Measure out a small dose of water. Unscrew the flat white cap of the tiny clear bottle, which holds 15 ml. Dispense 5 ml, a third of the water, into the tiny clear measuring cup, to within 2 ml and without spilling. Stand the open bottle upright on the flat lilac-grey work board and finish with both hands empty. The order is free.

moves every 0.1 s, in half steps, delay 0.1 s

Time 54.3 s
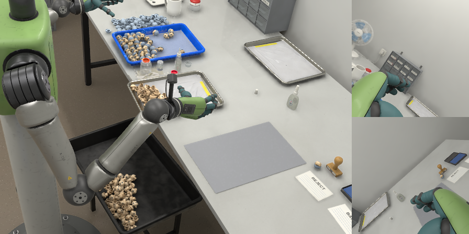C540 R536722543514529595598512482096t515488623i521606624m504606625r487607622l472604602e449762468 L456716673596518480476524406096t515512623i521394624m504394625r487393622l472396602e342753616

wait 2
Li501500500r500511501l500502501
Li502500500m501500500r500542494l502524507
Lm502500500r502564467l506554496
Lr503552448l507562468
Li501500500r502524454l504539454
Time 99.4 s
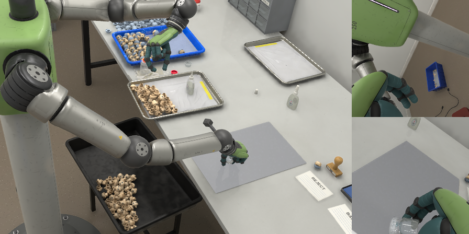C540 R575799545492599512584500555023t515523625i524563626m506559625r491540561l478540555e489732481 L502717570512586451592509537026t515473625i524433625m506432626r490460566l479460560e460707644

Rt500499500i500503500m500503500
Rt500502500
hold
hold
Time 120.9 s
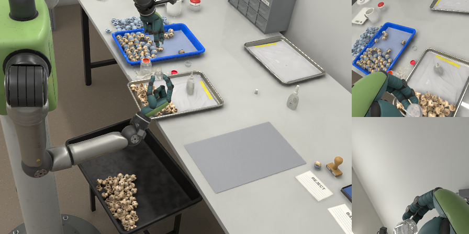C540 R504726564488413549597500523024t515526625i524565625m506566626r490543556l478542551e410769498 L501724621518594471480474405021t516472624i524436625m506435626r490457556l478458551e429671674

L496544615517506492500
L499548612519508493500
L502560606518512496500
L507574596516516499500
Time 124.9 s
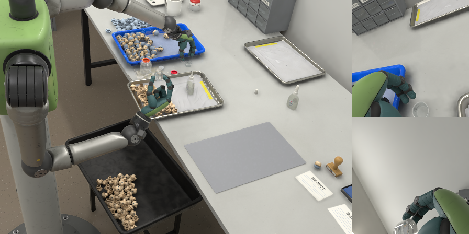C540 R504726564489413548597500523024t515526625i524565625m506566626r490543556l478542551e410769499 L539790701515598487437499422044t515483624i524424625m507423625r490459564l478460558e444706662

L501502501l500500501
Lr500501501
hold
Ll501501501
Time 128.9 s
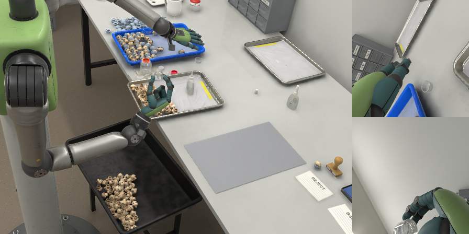C540 R504726564488413548597500523024t515526625i524565625m506566626r490543556l478542551e410769499 L530780700502592539406515470024t555396575i527357597m504357611r482355598l460378586e434693671

Lm500507504
Lm500506504
Lm500505502
Lm500504502
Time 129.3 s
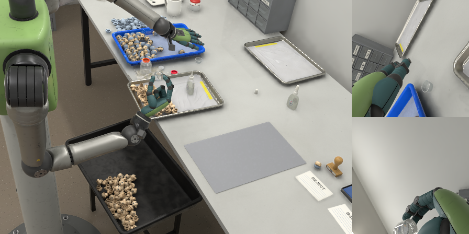C540 R504726564488413548597500523024t515526625i524565625m506566626r490543556l478542551e410769499 L530780700502592539406515470019t555396575i527357597m504367618r482355598l460378586e434693671

hold
Lm500502501
hold
hold
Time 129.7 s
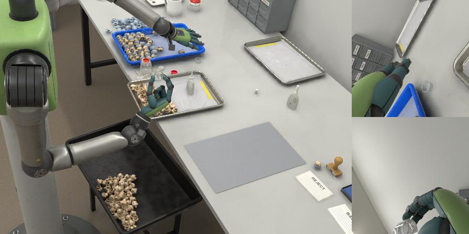C540 R504726564488413548597500523024t515526625i524565625m506566626r490543556l478542551e410769499 L530780700502592539406515470018t555396575i527357597m504370620r482355598l460378586e434693671

L503514500499500501500
L504530501
L507548504500500503500
L511560506
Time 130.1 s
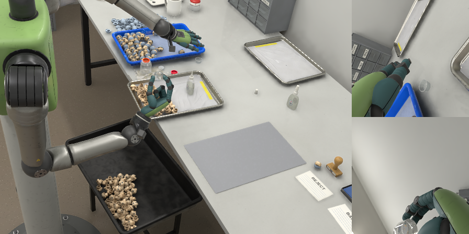C540 R504726564488413548597500523024t515526625i524565625m506566626r490543556l478542551e410769499 L531785700501592539406514470017t555396575i527357597m504371620r482355598l460378586e437696669

L511558506499500501500
L507546504
L504524501
L503508500500500500500
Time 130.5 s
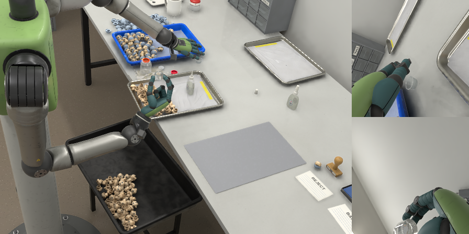C540 R504725564488413548597500523024t515526625i524565625m506566626r490543556l478542551e410769499 L532796701500593538405512470017t555396575i527357597m504371620r482355598l460378586e441704664

hold
L500500500
hold
hold
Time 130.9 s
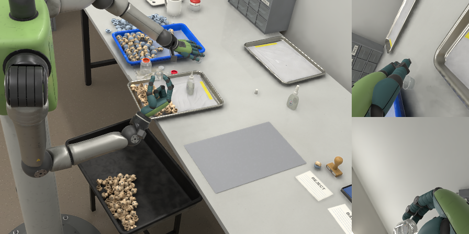C540 R504726564488413548597500523024t515526625i524565625m506566626r490543556l478542551e410769499 L533796701500593538405512470017t555396575i527357597m504371620r482355598l460378586e442704664

hold
L504516504499500501500
L508532509
L508540506500502503500
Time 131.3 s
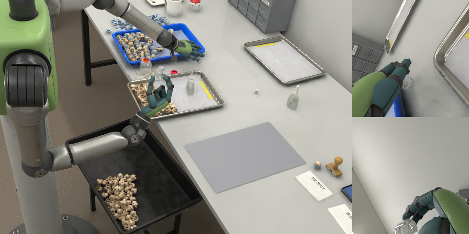C540 R504725564488413548597500523024t515526625i524565625m506566626r490543556l478542551e410769499 L533799701499593537405511470017t555396575i527357597m504371620r482355598l460378586e444707661

L504538501499500504500
L494522494497500503500
L485504487497500503500
L479496484497500506500m500502500
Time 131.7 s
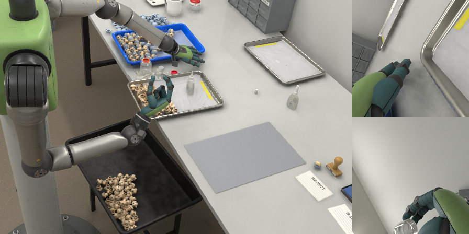C540 R504726564488413548597500523024t515526625i524565625m506566626r490543556l478542551e410769499 L533805701497593536405509470018t555396575i527357597m504370619r482355598l460378586e445710659

L482496481497502506500m500503501
L481496480496502504500m500503501
L479496481496500504500
L481496480497500506500
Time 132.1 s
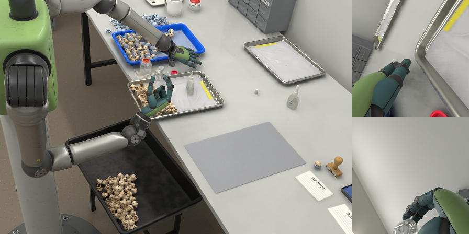C540 R504726564488413548597500523024t515526625i524565625m506566626r490543556l478542551e410769499 L528804697495594533405505470017t555396575i527357597m504373620r482355598l460378586e441706663

L479496481497500506500m501500501
L479496481494500506500m501499501
L481496483494500506500m501499500
L482496481497502506500m501499500
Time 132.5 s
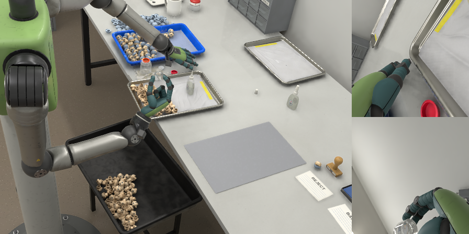C540 R504725564488413548597500523024t515526625i524565625m506566626r490543556l478542551e410769499 L524803693492595531405501470017t555396575i527357597m504372620r482355598l460378586e439704666

L483498486499502504500m501500499
L496496496m500500499
L507490504m499499499
L507476507501498499500m499500500
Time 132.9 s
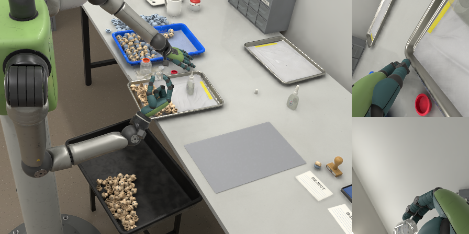C540 R504726564488413548597500523024t515526625i524565625m506566626r490543556l478542551e410769499 L522802691489595530404498471017t555396575i527357597m505371619r482355598l460378586e437702668

L501458501501498496500
L499434499501500499500
L497414497499500501500e475444524
L496400496496500504500e474436522
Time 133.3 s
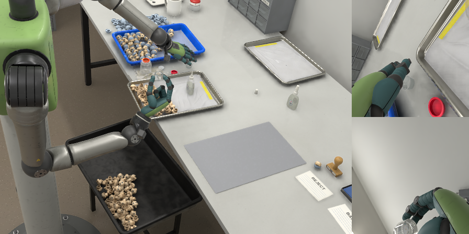C540 R504726564488413548597500523024t515526625i524565625m506566626r490543556l478542551e410769499 L522791691490595531404500471017t555396575i527357597m504371619r482355598l460378586e433694672

L494396497496500507500e473440521
L496410496e476452515
L497432497497500506500
L499460499
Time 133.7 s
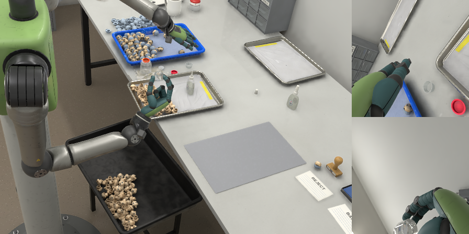C540 R504726564488413548597500523024t515526625i524565625m506566626r490543556l478542551e410769499 L521770690488595529404496471017t555396575i527357597m504371620r482355598l460378586e428683675

hold
hold
hold
hold
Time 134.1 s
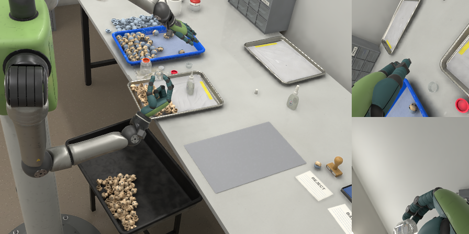C540 R504726564488413548597500523024t515526625i524565625m506566626r490543556l478542551e410769499 L521767690486595528404494471017t555396575i527357597m504371620r482355598l460378586e427682675

hold
hold
hold
hold
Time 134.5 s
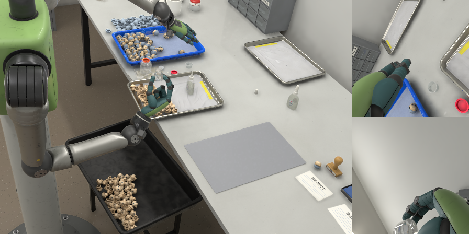C540 R504726564488413548597500523024t515526625i524565625m506566626r490543556l478542551e410769499 L521767690486595528404494471017t555396575i527357597m504371620r482355598l460378586e427682675

hold
hold
Lt504503502i499502502m500501501
Lt520522514i499511511m501505502r501511510l500502503
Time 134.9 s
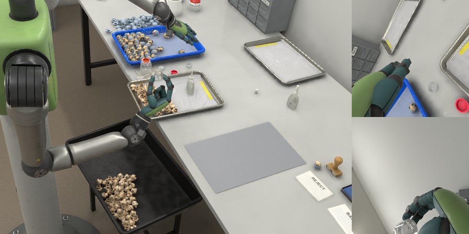C540 R504726564488413548597500523024t515526625i524565625m506566626r490543556l478542551e410769499 L521767690486595528404495471017t555396575i527357597m504371620r482355598l460378586e427682675

Lt520552533i498521519m501512504r503553523l502523515
Lt495580545i498529522m502518505r506593501l512565511
Lt450592537m502517503r507589461l517578481
Lt442570519i499518509m501511502r505552450l514557460
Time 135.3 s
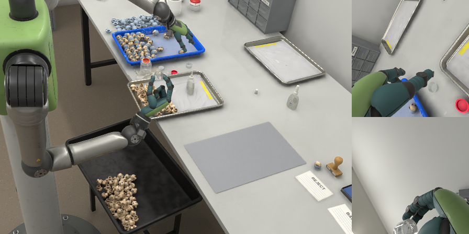C540 R504726564488413548597500523024t515526625i524565625m506566626r490543556l478542551e410769499 L521767690486595528404495471047t575441605i525376615m505383624r485408620l465404602e427682675

Lt461539502i499509504l509521464
Lt487516496l504502484
Lt493506498r500500494l501500494
hold
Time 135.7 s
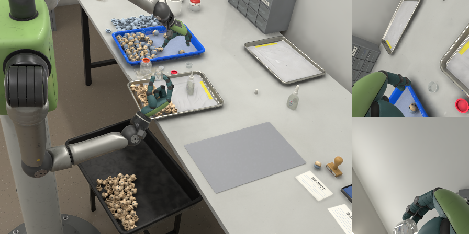C540 R504726564488413548597500523024t515526625i524565625m506566626r490543556l478542551e410769499 L521767690486595528404495471096t521511623i524393624m506393625r490460570l478461562e427682675

hold
L500500500499498499500t498497501i500501500m500501500
L506506503496492496500t499489502i500506502m500506500
L510514507492486491500t500489501i500511501m500512500
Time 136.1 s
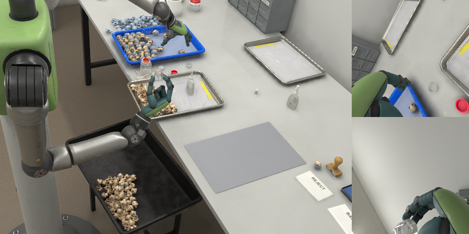C540 R504725564488413548597500523024t515526625i524565625m506566626r490543556l478542551e410769499 L521767690487595527405495470096t515511623i524395624m506394625r490460566l479461559e428683675

L514520509489480488500t500489501i500514501m500512500
L515520510488478487500t500490500m500512500
L517520509486478486500t500489500i500509500m500512500
L517522509488476484500t500489500i500510500m500512500
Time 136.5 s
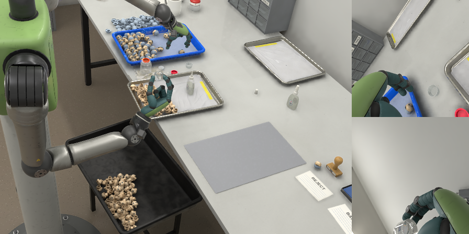C540 R504726564488413548597500523024t515526625i524565625m506566626r490543556l478542551e410769499 L525771692492598517410500456073t515497625i524409626m506409625r490460566l479461559e429687674

L514522509489476486500t500490500i500510500m500512500
L515520510488478487500t500491500i500510500m500505500
L515520510488478487500t500498500i500504500m500505500
L514522509488476487500t500498500i500504500
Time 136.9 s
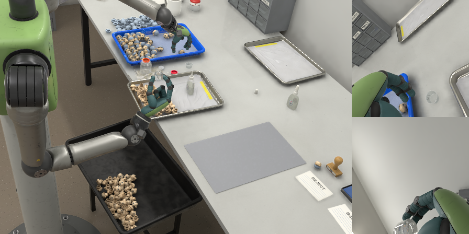C540 R504726564488413548597500523024t515526625i524565625m506566626r490543556l478542551e410769499 L528776693500600506419503441049t515485625i524421626m506421626r490460566l479461559e432691673

L514520509488476487500i500502499
L515522510489478486500t500491499i500506499m500505499r500500498l500499499e514516489
L517522509489478486500t500499500i500501500m500501500r500499500l501500500
L515522507486476486500t500500499i500499500r500500501
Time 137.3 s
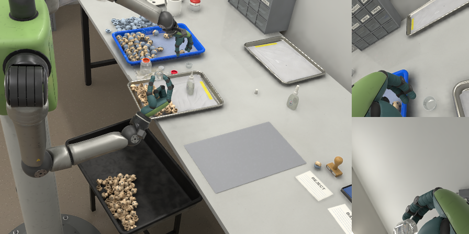C540 R504726564488413548597500523024t515526625i524565625m506566626r490543556l478542551e410769499 L531780695508600499430505429044t515483625i524425625m506424625r490460566l478461559e434694671

L514522509486476486500t500503500r500500501l500500501
L514522509488478487500t500501500
L514522509488478487500m500499500
L514520509488478487500
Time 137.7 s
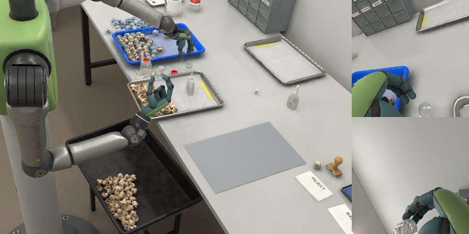C540 R504726564488413548597500523024t515526625i524565625m506566626r490543556l478542551e410769499 L536785696520597490445503416044t515483624i524424625m506424625r490460566l478461560e437701668

L514520509489478486500
L513518507490480487500
L507512504493488493500
L501504501499496499500
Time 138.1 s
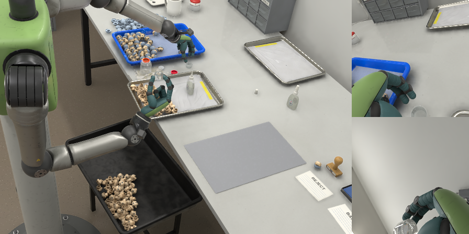C540 R504726564488413548597500523024t515526625i524565625m506566626r490543556l478542551e410769499 L539789698531594486459500409044t515483624i524424625m506423625r490460566l478461560e439705665

hold
hold
hold
hold
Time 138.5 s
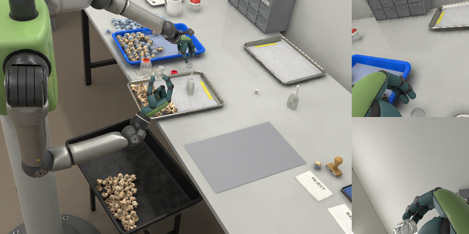C540 R504726564488413548597500523024t515526625i524565625m506566626r490543556l478542551e410769499 L539790698531594486460500408044t515483624i524424625m506423625r490460566l478461560e439705665

hold
hold
hold
hold
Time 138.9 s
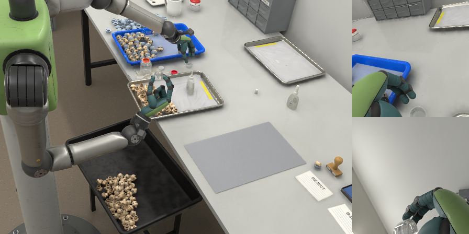C540 R504726564488413548597500523024t515526625i524565625m506566626r490543556l478542551e410769499 L539789698531594486460500409044t515483624i524424625m506423625r490460566l478461560e439705665

L506512503504504510500
L508526506510508519500
L510534504511508520500
L506536506510508519500
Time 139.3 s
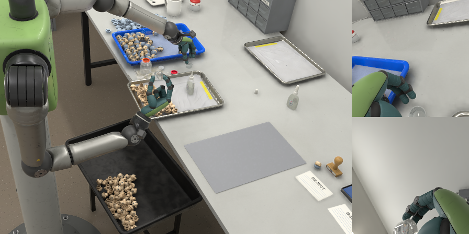C540 R504726564489413548597500523024t515526625i524565625m506566626r490543556l478542551e410769499 L540793699523597489456500410044t515483624i524424625m506423625r490460566l478461560e446709659

L503536503505506511500
L500532500
L500518500
L500506500
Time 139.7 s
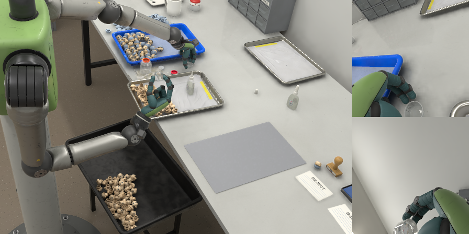C540 R504726564488413548597500523024t515526625i524565625m506566626r490543556l478542551e410769499 L540800699516598491453500412044t515483624i524424625m506423625r490460566l478461560e450715652

hold
hold
hold
hold
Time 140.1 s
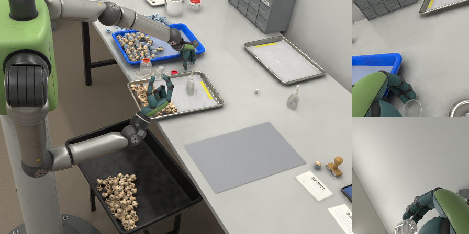C540 R504726564488413548597500523024t515526625i524565625m506566626r490543556l478542551e410769499 L540801699516598492453500412044t515483624i524424625m506423625r490460566l478461560e450715652

hold
hold
Lt500496500i500503500m500504500
Lt500495500i500504500m500505500
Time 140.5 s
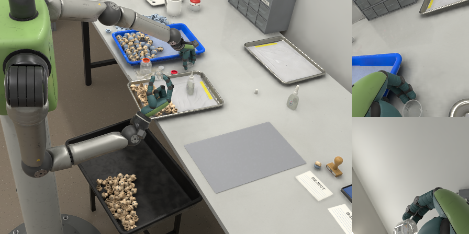C540 R504726564488413548597500523024t515526625i524565625m506566626r490543556l478542551e410769499 L540801699516598492453500412044t515483624i524424625m506423625r490460566l478461560e450715652

Lt500495500i500504500m500505500
Lt500495500i500504500m500505500
Lt500496500i500504500m500505500
Lt500496500i500504500m500505500
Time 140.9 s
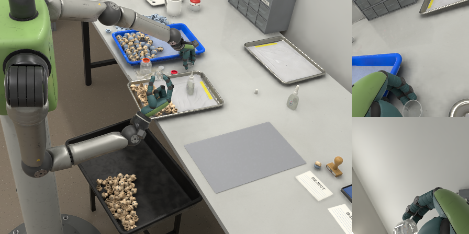C540 R504726564488413548597500523024t515526625i524565625m506566626r490543556l478542551e410769499 L540801699516598492453500412032t515477624i524429625m506430625r490460566l478461560e450715652

Lt500496500i500504500m500505500
Lt500501500i500504500m500501500
Lt500497499i500501500m500502499
Lt500494499m500502499r500500498l501500498
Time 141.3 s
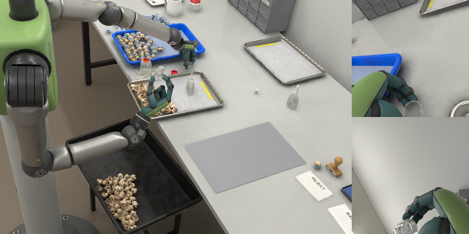C540 R504726564488413548597500523024t515526625i524565625m506566626r490543556l478542551e410769499 L540801699516598492453500412028t515476625i524432625m506433626r490460566l478461560e450715652

Lr500500497
Li500501499m500503499l501500497
Li500502499r500500497
Ll500499498
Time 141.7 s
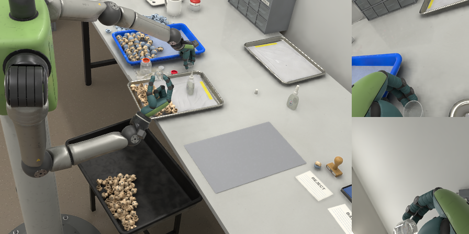C540 R504726564488413548597500523024t515526625i524565625m506566626r490543556l478542551e410769499 L540801699516598492453500412027t515475625i524431625m506433626r490460563l479461557e450715652

Lr500499498
R500500500497500500500 L500494500
R501500501494500500500 L503474500
R501500504492500497500e513504476 L501448499e485450539
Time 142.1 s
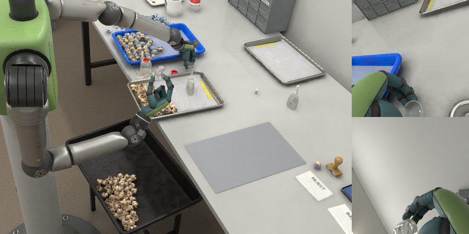C540 R504726564488414550597500523024t515526625i524565625m506566626r490543556l478542551e410769498 L540800699516598492453500412027t515475625i524432625m506433626r490459561l479460556e449713654

R503498506489500497500e519504471 L497420491500502500500
R503500506489500497500e516504471 L492402477500506503500
R501498504489500497500e510502482 L484406449500514503500
R503498503489500497500 L478420419501520501500
